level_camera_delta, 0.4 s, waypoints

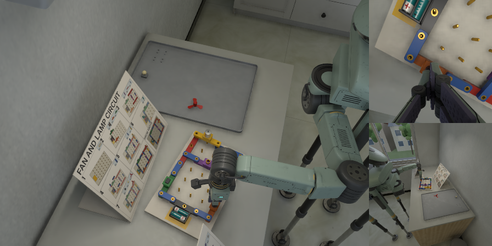R 135 1146 502, 0 100 0, -4 0 100, 0. Base. Camera 1227, 2 82 58, 100 -3 0

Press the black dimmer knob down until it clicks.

R500525500500500500501 B500500500
